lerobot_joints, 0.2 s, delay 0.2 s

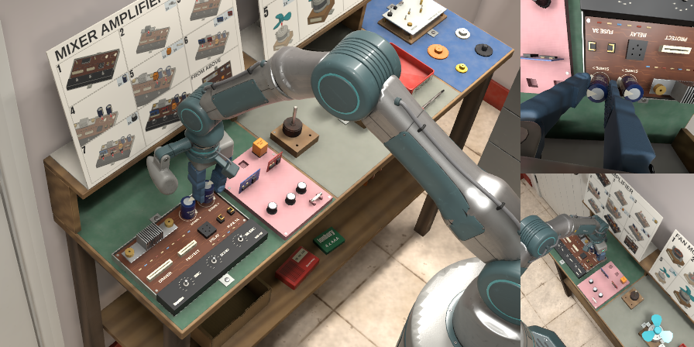R joints -5 55 84 1 41 19, 659 55 36, -1 1 -100, 26 97 0, 28. Torso joints 249. Base. Camera -42 876 1429, 36 -52 -77, -76 -64 8
{"j1.pos": -4.8, "j2.pos": 54.7, "j3.pos": 84.3, "j4.pos": 0.7, "j5.pos": 41.2, "j6.pos": 19.4, "grip.pos": 31, "t1.pos": 248.9, "forward.pos": 0.0, "left.pos": 0.0, "turn_left.pos": 0.0}

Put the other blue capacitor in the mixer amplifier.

{"j1.pos": -4.9, "j2.pos": 55.6, "j3.pos": 84.0, "j4.pos": 0.7, "j5.pos": 40.6, "j6.pos": 19.5, "grip.pos": 0, "t1.pos": 248.9, "forward.pos": -0.1, "left.pos": 0.0, "turn_left.pos": 0.0}
